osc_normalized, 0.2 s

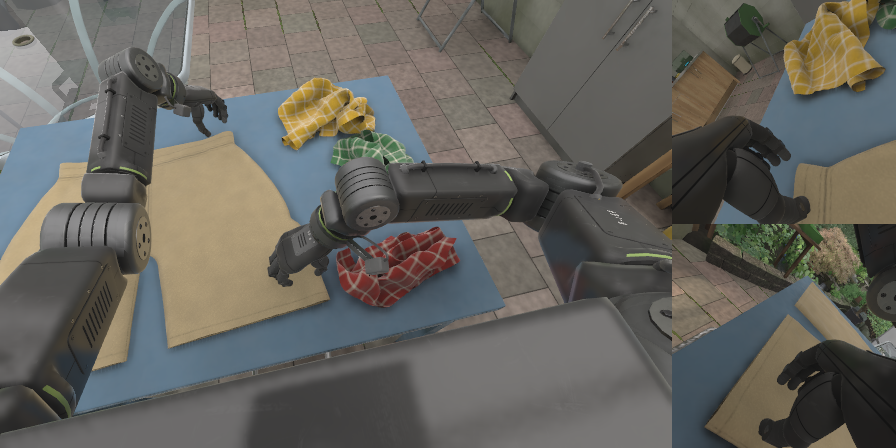R 297 2 859, 0 0 -100, -7 100 0, 40, tips 13 16 104, 18 67 105, 3 70 105, -10 70 102, -23 71 91. L 701 150 851, 0 0 -100, -76 65 0, 41, tips 13 -15 104, 18 -67 105, 3 -70 105, -10 -70 102, -23 -71 91. Base. Head -12 60. Camera 119 -14 1329, 49 -10 -87, -21 -98 0

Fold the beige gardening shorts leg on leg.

[-0.004, 0.001, -0.068, 0.000, 0.001, 0.018, 0.22, 0.000, 0.000, 0.000, 0.000, -0.012, 0.001, 0.000, -0.014, -0.002, 0.000, 0.000, 0.000, 0.000, 0.000, 0.000, -0.005, 0.006, -0.051, 0.000, 0.000, 0.000, 0.21, -0.001, -0.008, -0.001, 0.000, 0.012, 0.001, 0.000, 0.014, -0.002, 0.000, 0.000, 0.000, 0.000, 0.000, 0.000, 0.000, 0.000, 0.000, 0.000, 0.000]
